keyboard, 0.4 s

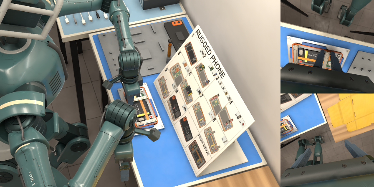R -23 1107 624, 0 100 0, 14 0 -99, 110. L -8 1320 987, 0 100 0, -29 0 96, 22. Base. Camera 1360, 2 79 61, 100 -2 0

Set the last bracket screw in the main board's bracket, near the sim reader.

L> a18 r7 w55
